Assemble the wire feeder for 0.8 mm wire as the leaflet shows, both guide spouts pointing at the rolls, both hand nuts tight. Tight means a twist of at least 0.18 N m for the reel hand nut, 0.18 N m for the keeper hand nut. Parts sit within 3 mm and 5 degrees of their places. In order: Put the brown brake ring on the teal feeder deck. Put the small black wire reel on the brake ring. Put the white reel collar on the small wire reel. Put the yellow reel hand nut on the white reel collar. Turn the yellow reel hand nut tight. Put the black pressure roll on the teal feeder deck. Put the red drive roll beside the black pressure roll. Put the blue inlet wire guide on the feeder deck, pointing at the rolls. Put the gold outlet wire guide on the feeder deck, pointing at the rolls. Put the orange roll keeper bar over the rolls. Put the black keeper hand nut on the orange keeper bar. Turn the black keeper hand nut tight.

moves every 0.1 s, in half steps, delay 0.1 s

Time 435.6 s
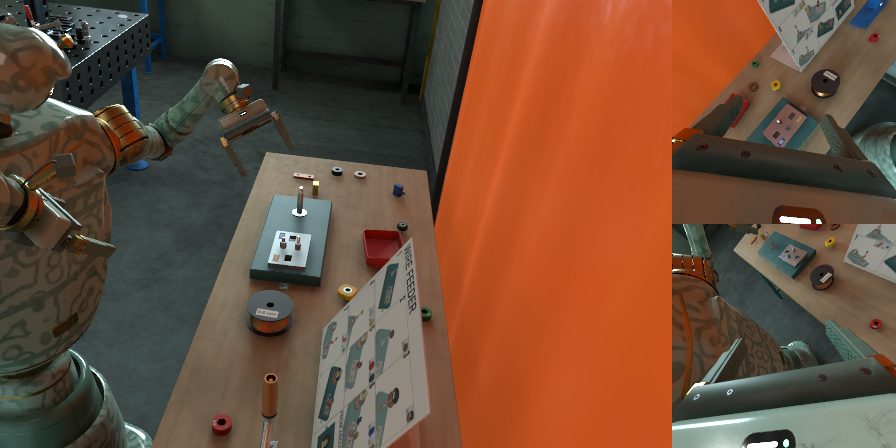C533 R414633440528567569579524444110e390647352 L477652545556565449417538458110e400669593

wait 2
L503498495498502499500
L507496488496506495500
L510492478492510493500e508506498
L514490469489514492500e507504499
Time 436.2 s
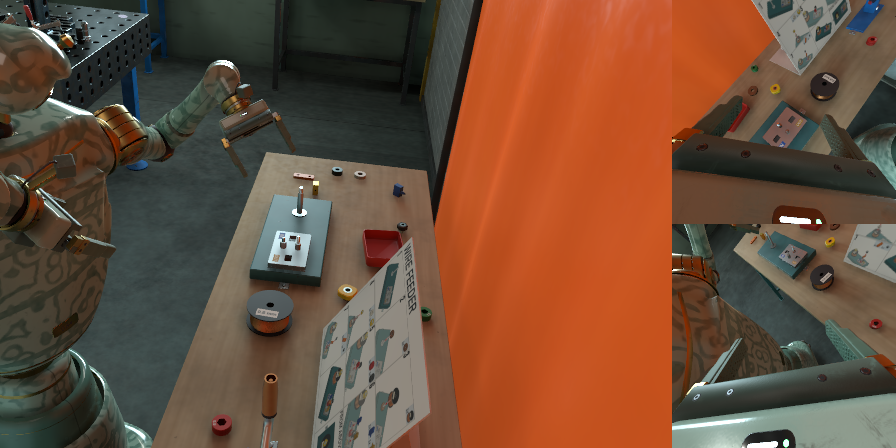C533 R415633440528567569579524444110e390647352 L478652543555563446417538460110e401669592

R497498501 L518486462484516487500e512508495
L520480454481518485500e518514492
L522474446476520482500e521514491
L525468441472520480500e524514490
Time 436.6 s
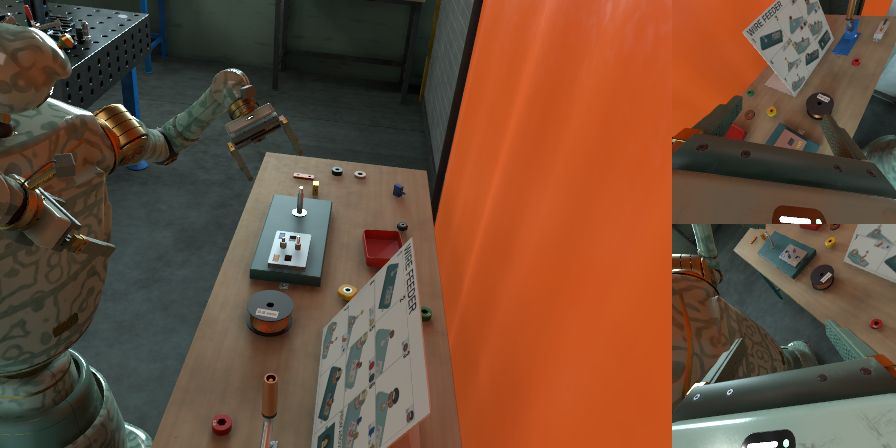C533 R414633440528567569579524444110e390647352 L482648534553550432416542466110e404671592

L526460439468520480500e529516488
L527454437461520479500e530516487
L530448441456516481500e530516487
L532440445450512482500e534514484
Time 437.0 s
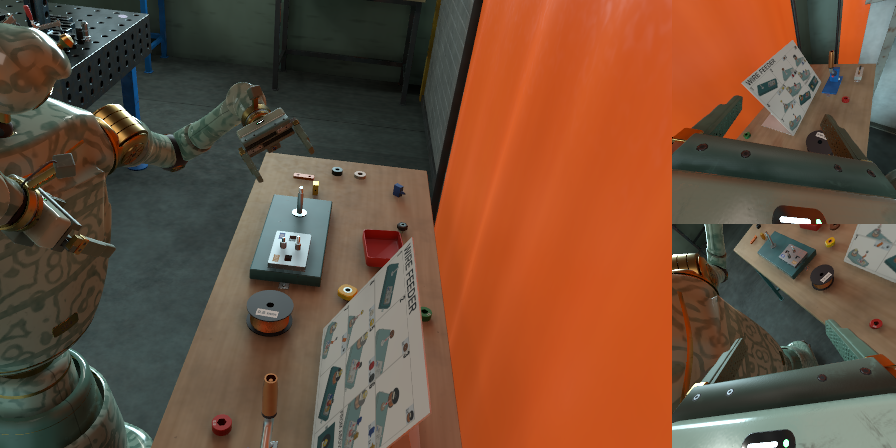C533 R414633440528567569579524444110e390647352 L488640520547522415417545466110e411674589

L537438452447508485500e536514483
L543440462447502489500e537514482
L552444471444496495500e538512480
L562452481444492502500e538510480
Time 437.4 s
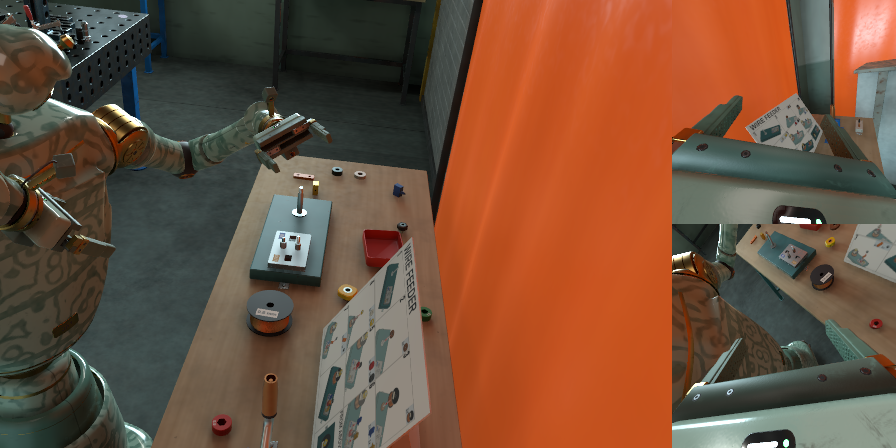C533 R414633440528567569579524444110e390647352 L498627510544484412420537454110e419676586

L574468490447486510500e541508479
L584486496450478516500e538506480
L594508503455472524500e538504480
L599530506462470532500e538500480
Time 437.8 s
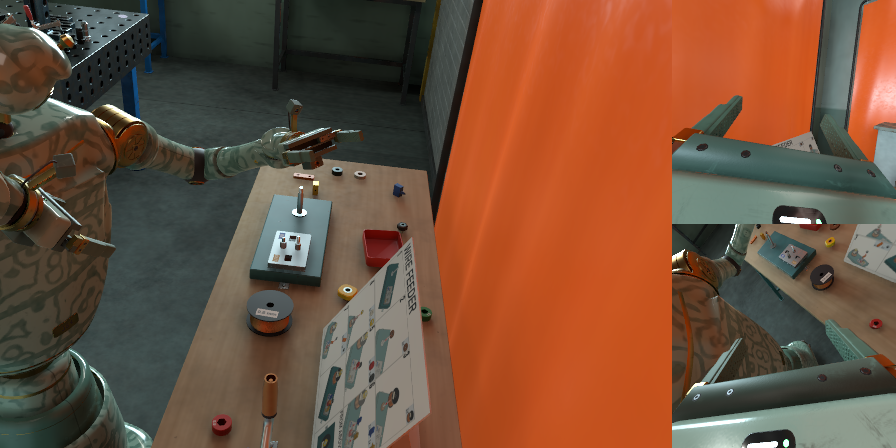C533 R414633440528567569579524444110e390647352 L515621507556457430425509434110e428677582

L603554508467468539500
L603576510473464547500e543494480
L597594509478464554500e544490481
L588608509485466558500e545484479
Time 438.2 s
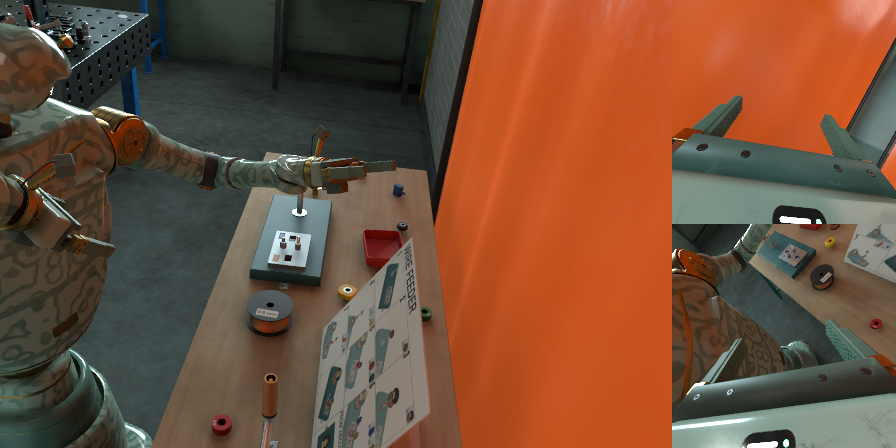C533 R414633440528567569579524444110e390647352 L537634508583465457447472420110e437677576

L576618511491466559500
L559622514497466560500e544478478
L540624515503468561500e542474482
L523618517509472559500e539474482
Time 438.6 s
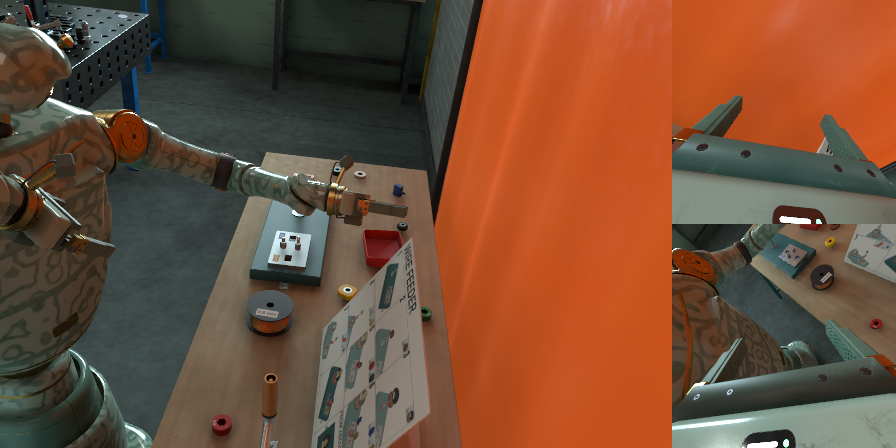C533 R414633440528567569579524444110e390647352 L553660511598503482485452413110e447674571

L509608521513474555500e537474482
L497594526518476551500e534474484
L487580529520480547500e528474486
L479568530522482544500e525476487
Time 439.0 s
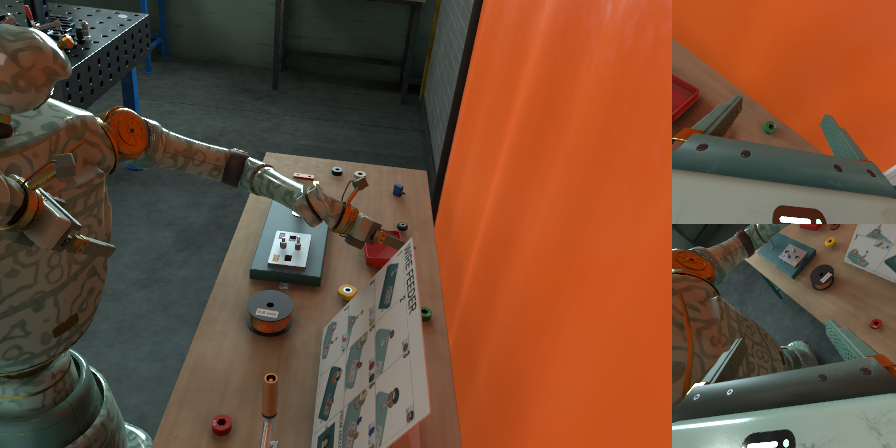C533 R414633440528567569579524444110e390647352 L554683516591542503520464409110e454669567

L477554531520484538500e523478487
L478542529519486533500e519480490
L479530527519490528500e516482491
L481522526515492522500e513486493
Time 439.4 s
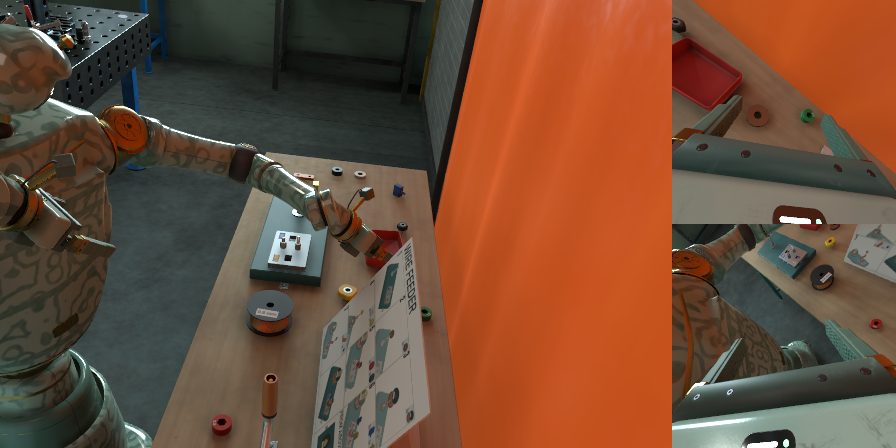C533 R414633440528567569579524444110e390647352 L550694523575563522538486409110e459664565

L484514521511492517500e510488494
L487508516509494514500e507492495
L493504510507498508500e504494497
L495502504
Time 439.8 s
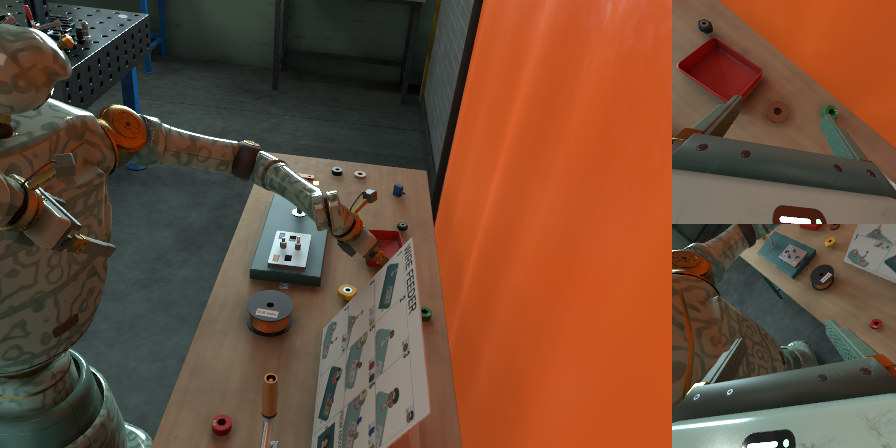C533 R414633440528567569579524444110e390647352 L547697527565569531543499410110e461661564

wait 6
L498498499
hold
L500498500
hold
L502502501500500500491
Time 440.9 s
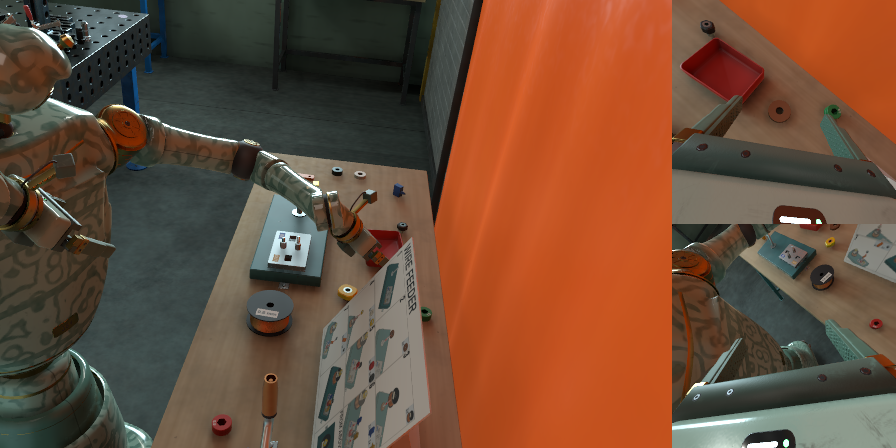C533 R414633440528567569579524444110e390647352 L546697527565569531543500410110e461661564

L507514504
L514532508500500500480
R500500500 L521550511
L527562513499500502488
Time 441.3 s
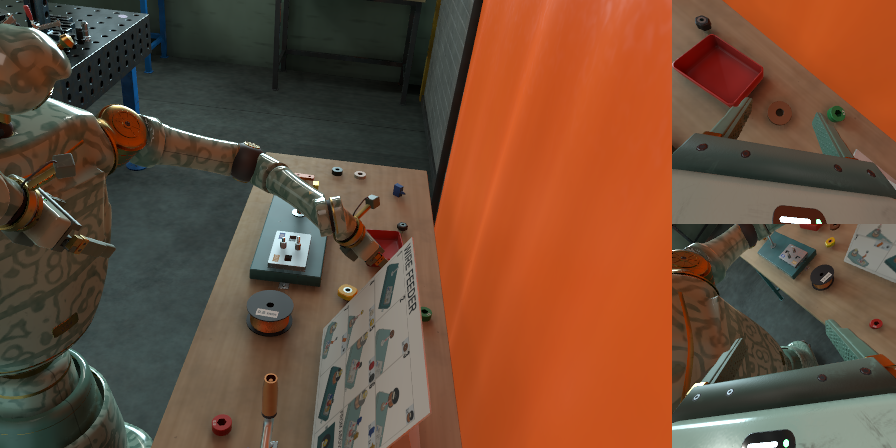C533 R414633440528567569579524444110e390647352 L549702528565569531543500410085e462662563

L527564513
L520558509
L511544506
L504530502
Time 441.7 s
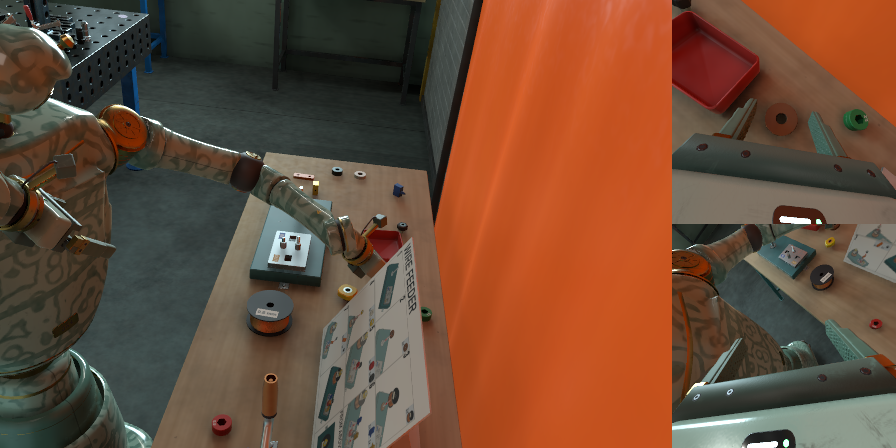C533 R415633440528567569579524444110e390647352 L554716531564570531543500410073e462666558

L500514500
L498504499
hold
L500498500500498500460
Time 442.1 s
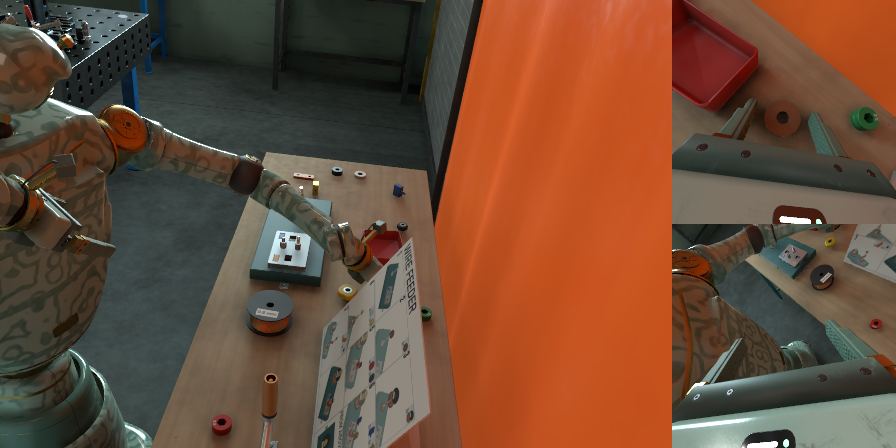C533 R415633440528567569579524444110e390647352 L554719531564570531543500410073e462668557

L500498500500498500460
L498498499500500500460
L497498501500500500490
L499498502500500500490
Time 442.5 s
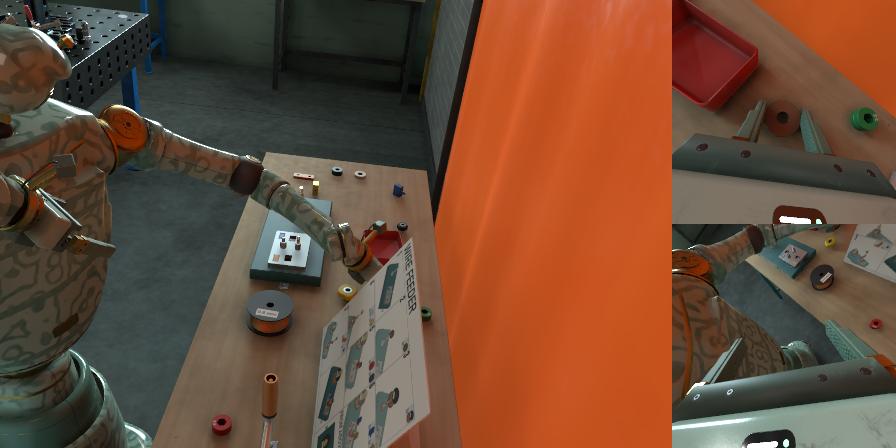C533 R415633440528567569579524444110e390647352 L554718531564570532544500410048e462668557

L500500500500500500490
hold
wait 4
L493476501
L487450500
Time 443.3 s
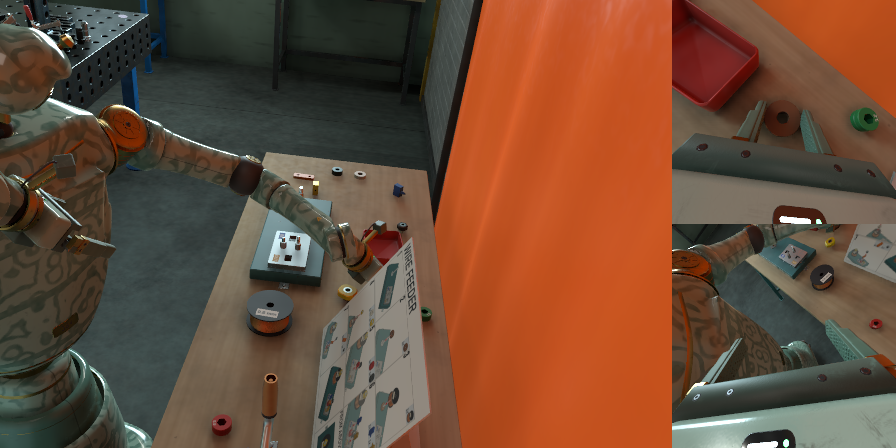C533 R415633440528567569579524444110e390647352 L554718531564570532544500410048e462668557

L484428500
L481420501
L484432500500500500500
L488452501
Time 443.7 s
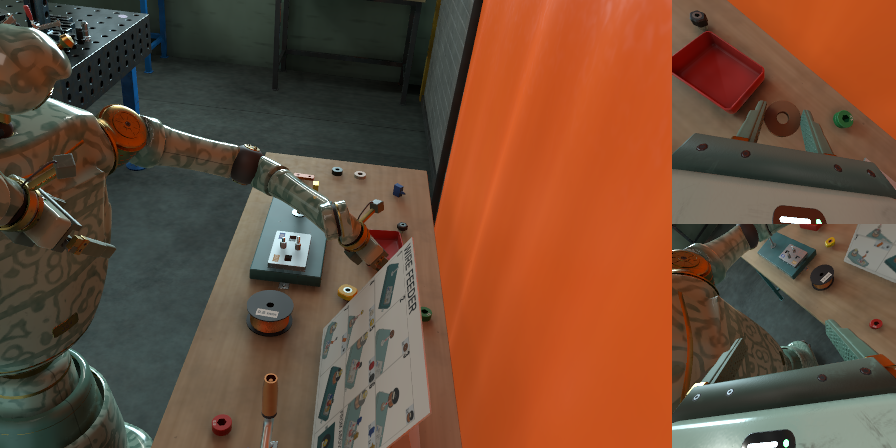C533 R415633440528567569579524444110e390647352 L550703531564570531544500410048e462663562

L495474502
hold
L500498500
hold
hold
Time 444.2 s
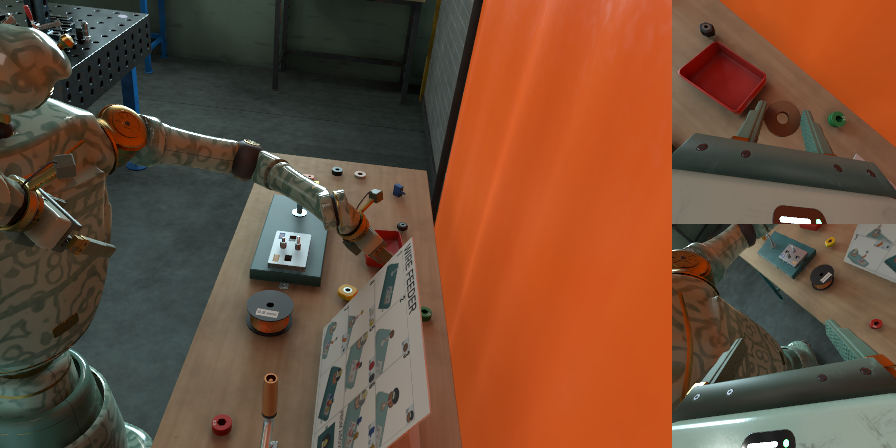C533 R415633440528567569579524444110e390647352 L549698531564570531544500410048e462661564

B500503503
B499509508
B498516513
B497522519
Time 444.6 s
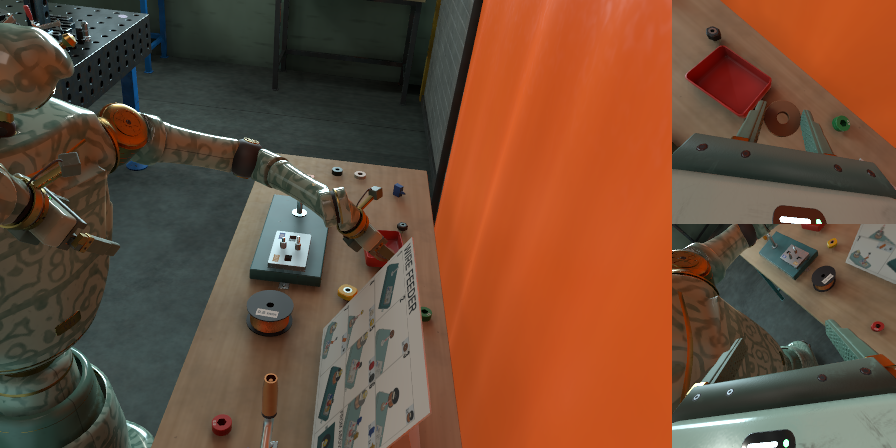C533 R416633443527566569580524445110e392647354 L549698536564570533545500411048e461661566

B496528524
B495533529
B494538533
B494543537
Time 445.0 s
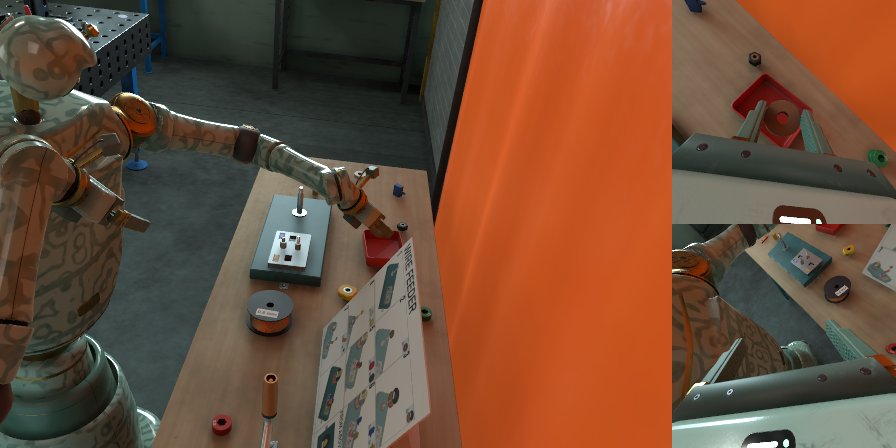C533 R423633460522567571584524452110e404647369 L548698564561570538552500415048e459661585

B493547539
B493549542
B492551545
L497498501 B492553546
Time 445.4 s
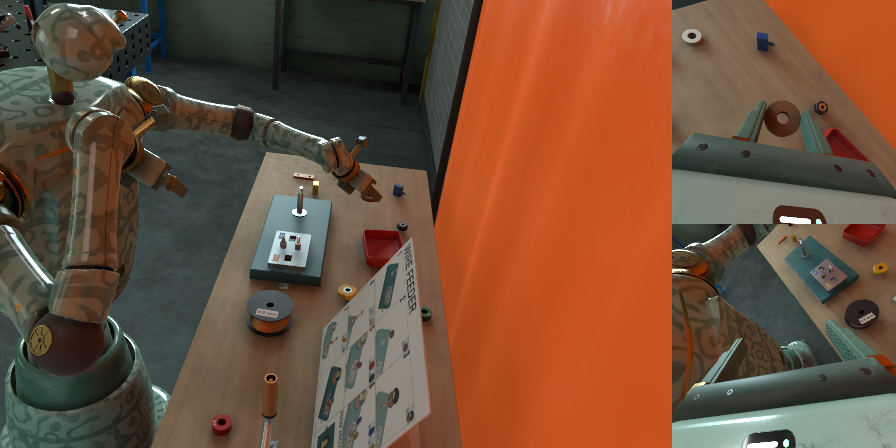C533 R431633490513567573590524463110e423647395 L543698608556570545562500422048e451661616

B491555547
B491555547
B492554546
B492551544
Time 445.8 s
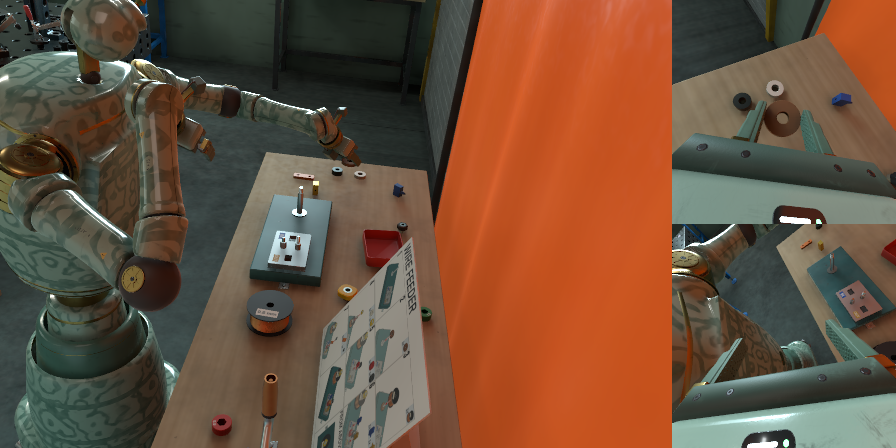C533 R435633524502567574594524476110e441647429 L529699657549570552573500432048e437661652

B492549542
B493546540
B494543537
B494539534
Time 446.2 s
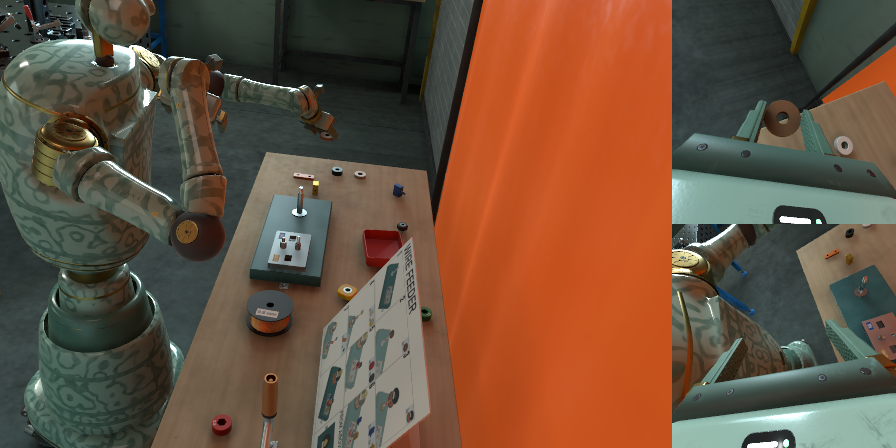C533 R435633555492567574596524488110e453647462 L511699699542570558581500442048e420661683

B495533529
B496528524
B497522519
B498516514
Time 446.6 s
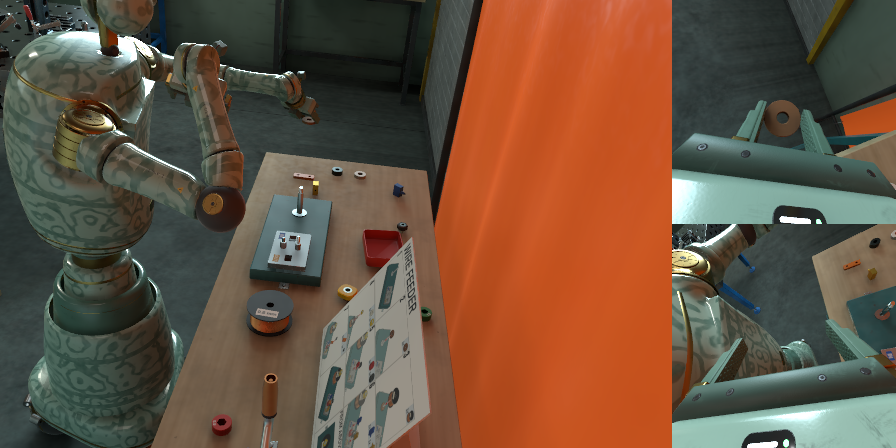C533 R432633575486567573597524497110e459647486 L496699725537570561586500449048e405661703

B499510509
hold
hold
L498494495
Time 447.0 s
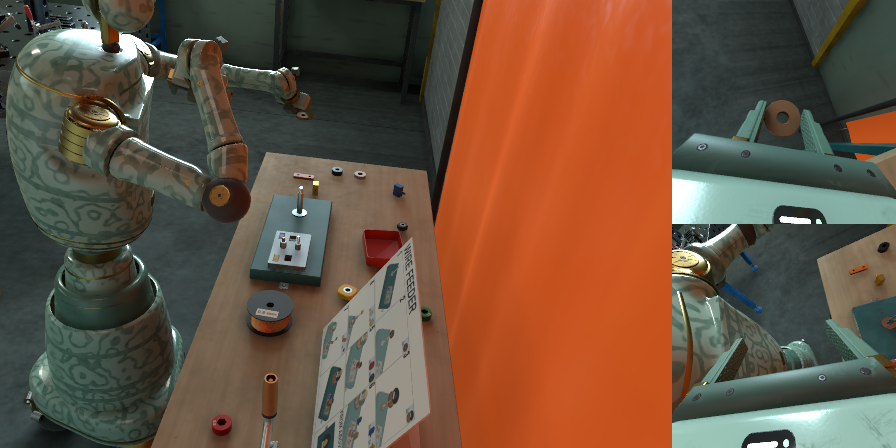C533 R432633580484567573597524499110e461647494 L492699731535570562587500451048e400661709

L491484484
L486472467500502500500
L488466441500508500500
L497466417500514500500
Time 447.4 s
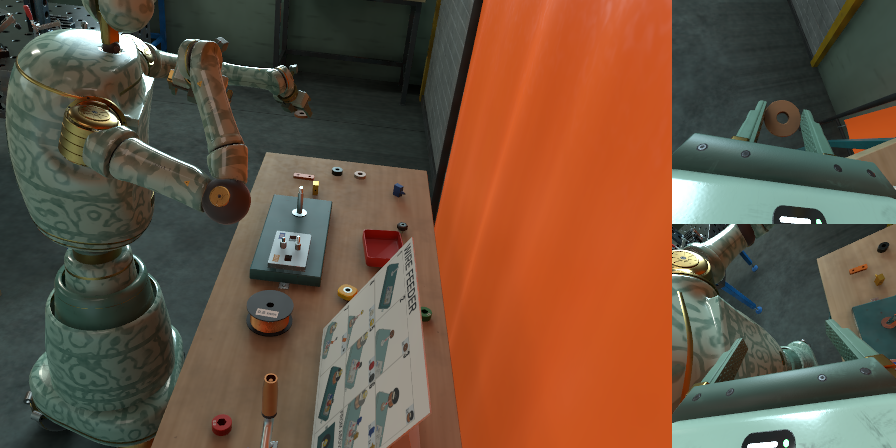C533 R432633580485567573597524499110e461647493 L490694726536570562586500449048e400660709

L510476405500520500500
L525488400500526500500
L530494398500528500500
L530494398500528500500
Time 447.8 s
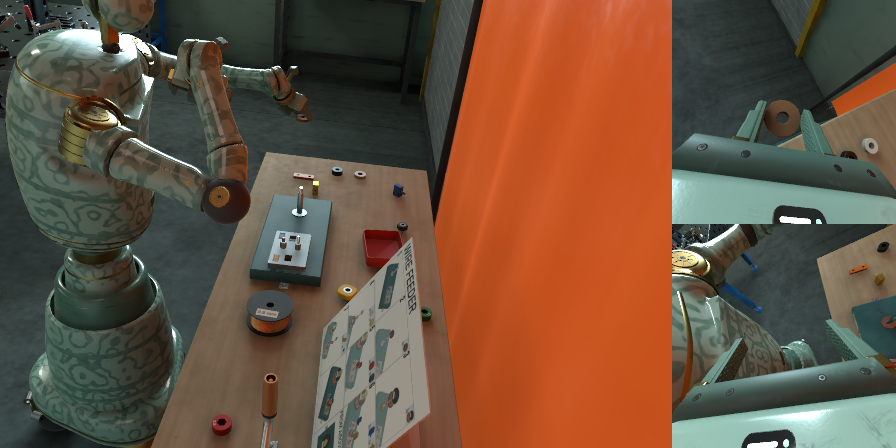C533 R432633580484567573597524499110e461647493 L493690705546570555577500436048e403662707

L528494397500530500500
L528496397498530499500
L526496398498528499500
L522494396500528500500
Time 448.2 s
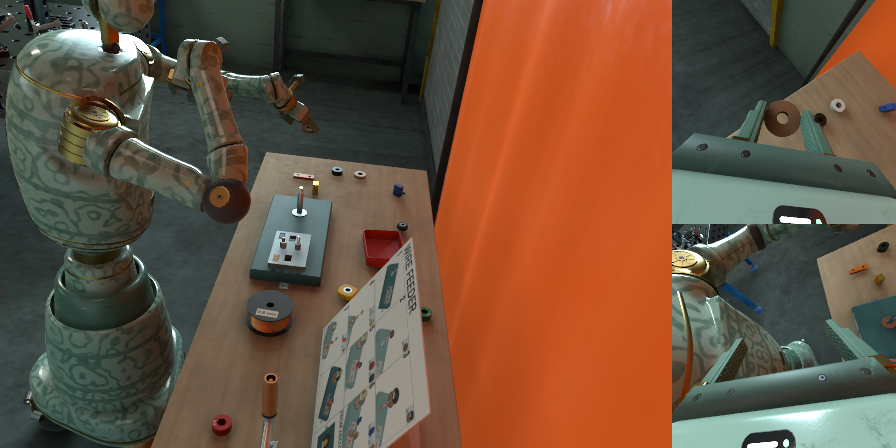C533 R432633580485567573597524499110e461647493 L499689682557570544561500421048e410666701

L518494396500530500500
L515494397498530499500
L510494394498528499500
L505494394500528500500
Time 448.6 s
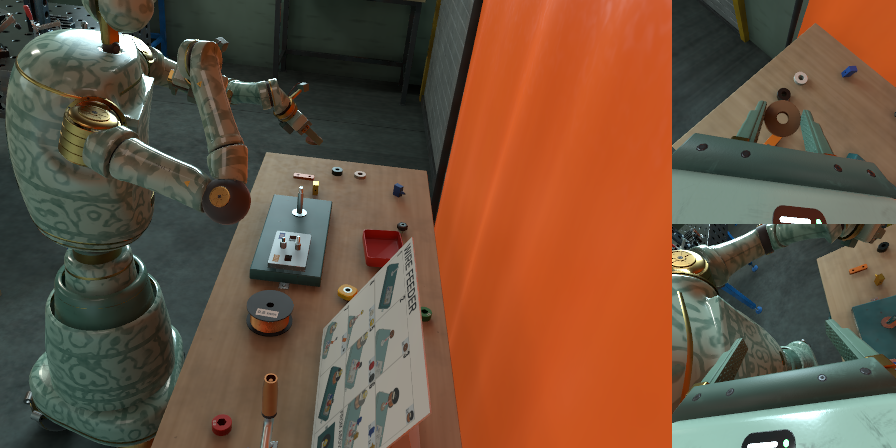C533 R432633580485567573597524499110e461647493 L503688659565570530542500409048e418669694

L501496394500530500500
L498494394497530501500
L494494394499530502500
L491496395500530500500
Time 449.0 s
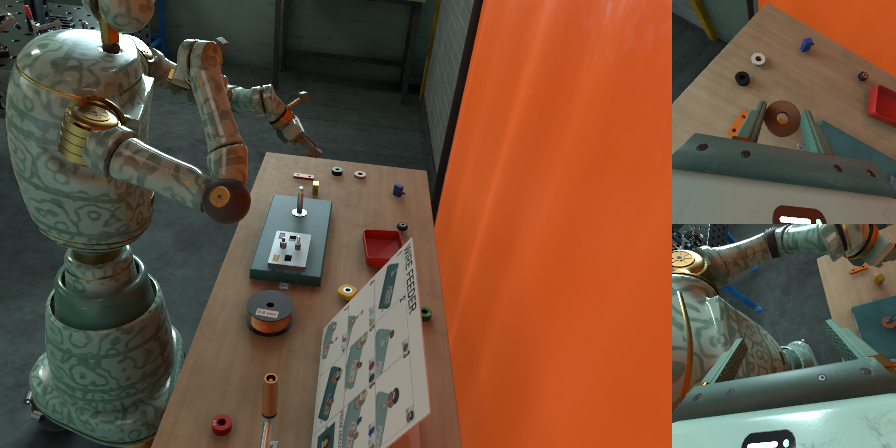C533 R432633580485567573597524499110e461647493 L503687635569570515521500402048e425671685

L489494394498528499500
L486494395498528499500
L486496395500528500500
L486496399500528500500
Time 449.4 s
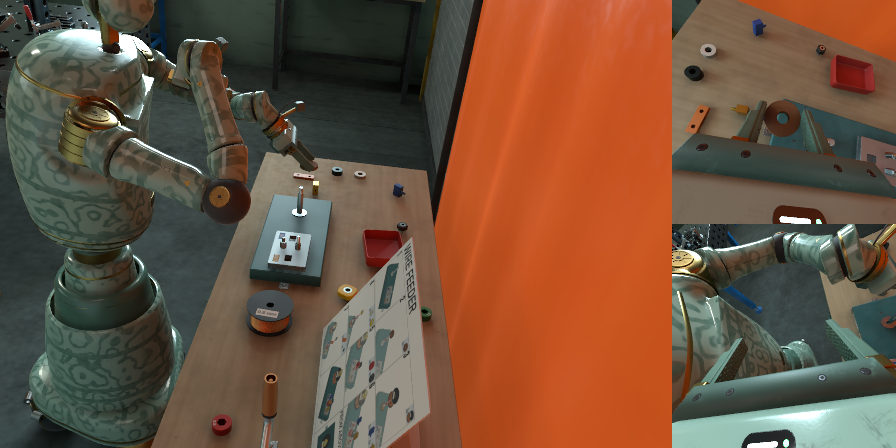C533 R432633580485567573597524499110e461647493 L501687611571570499499500400048e432672675

L488494414498524499500
L491496433498520499500
L493498455500514500500
L496496473500508500500
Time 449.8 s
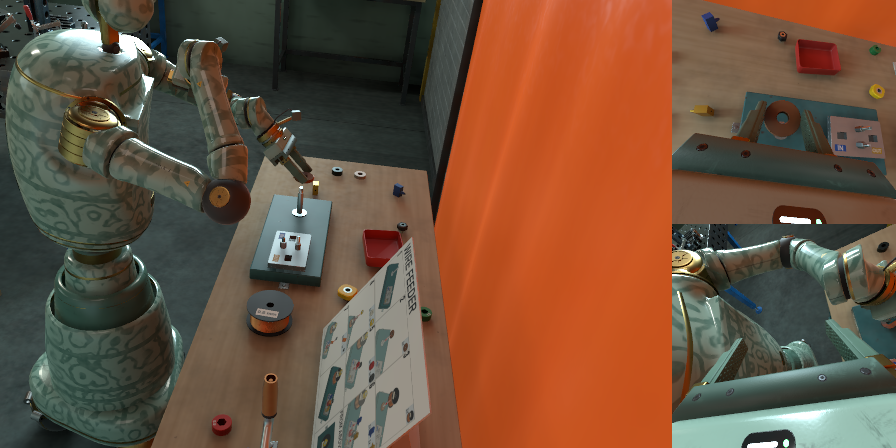C533 R432633580485567573597524499110e461647493 L499686594570570487482500402048e436672666

L498496487
hold
hold
hold
hold
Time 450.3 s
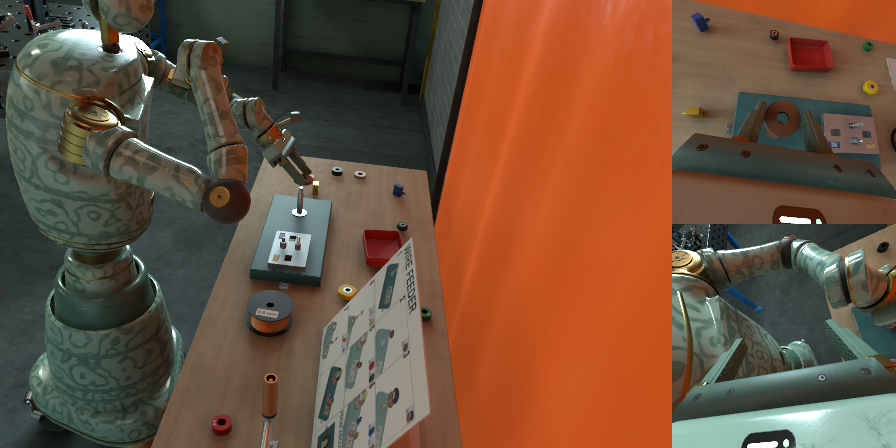C533 R432633580485567573597524499110e461647493 L498686592570570486480500402048e437671664

hold
hold
L499500502
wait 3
L495512502
L492526502e487520502
